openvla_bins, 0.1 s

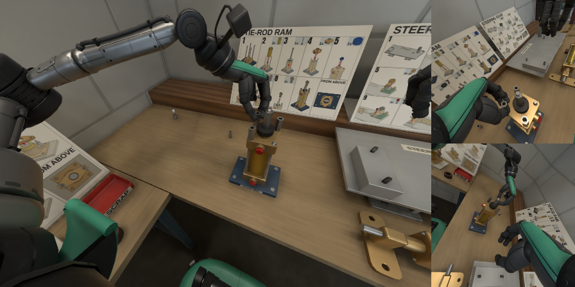R 325 -45 203, 8 69 72, -73 -45 52, 26, tips 14 26 124, 24 67 125, 6 67 125, -10 40 66, -21 39 59. L 102 -73 357, 26 85 45, -83 43 -35, 6, tips 16 -37 124, 24 -56 125, 6 -59 125, -10 -40 62, -21 -40 56. Base. Head 24 36. Camera 1256, -7 -70 -71

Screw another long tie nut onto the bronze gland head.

128 128 128 128 128 128 69 128 128 128 128 128 128 128 128 128 128 128 128 128 128 128 129 128 128 131 157 157 0 128 128 128 128 128 128 128 128 128 128 128 127 128 128 127 128 128 128 128 128
